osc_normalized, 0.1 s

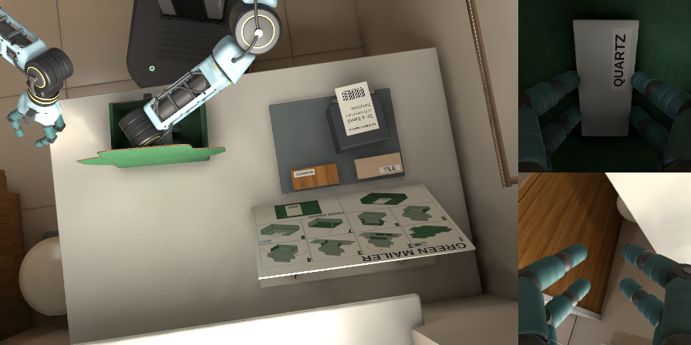R 501 -216 910, 44 -39 -81, 37 90 -24, 29, tips 18 -23 131, 19 23 131, -19 23 131, -19 -22 131. L 479 51 822, -7 -1 -100, -19 98 0, 42, tips 19 30 130, 19 -28 131, -19 -28 131, -19 30 131. Base. Camera 685 307 2134, -12 -1 -99, -10 99 0

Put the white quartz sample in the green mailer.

[0.000, 0.000, 0.000, 0.000, 0.000, 0.000, 0.48, 0.000, 0.000, 0.000, 0.000, 0.000, 0.000, 0.000, 0.000, 0.000, 0.000, 0.000, 0.000, 0.000, 0.000, 0.000, 0.000, 0.000, 0.000, 0.51, 0.000, 0.000, 0.000, 0.000, 0.000, 0.000, 0.000, 0.000, 0.000, 0.000, 0.000, 0.000, 0.000, 0.000, 0.000]
